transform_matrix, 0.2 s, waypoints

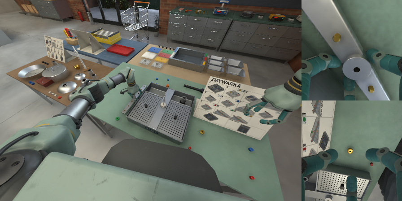R 411 -383 289, 0 0 -100, -87 50 0, 48, tips 0 -32 147, 28 16 147, -28 16 147. L 612 244 18, -3 -10 -99, 26 96 -11, 38, tips 0 32 146, 16 -16 144, -20 -16 143. Base. Camera 101 14 661, 62 13 -78, 20 -98 0
right matrix: -0.497 -0.868 0.000 0.411 -0.868 0.497 0.004 -0.383 -0.003 0.002 -1.000 0.289; gripper: 0.048; thumb: 0.000 -0.032 0.147; index: 0.028 0.016 0.147; middle: -0.028 0.016 0.147
left matrix: -0.965 0.260 -0.025 0.612 0.261 0.960 -0.103 0.244 -0.003 -0.106 -0.994 0.018; gripper: 0.038; thumb: 0.000 0.032 0.146; index: 0.016 -0.016 0.144; middle: -0.020 -0.016 0.143
base: 0.000 0.000 0.000

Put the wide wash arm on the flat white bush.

right middle: -0.029 0.016 0.147
left matrix: -0.963 0.269 -0.028 0.612 0.270 0.957 -0.102 0.244 -0.001 -0.106 -0.994 0.039; gripper: 0.022; thumb: 0.000 0.014 0.140; index: 0.007 -0.004 0.139; middle: -0.012 -0.006 0.139
base: 0.000 0.000 -0.001
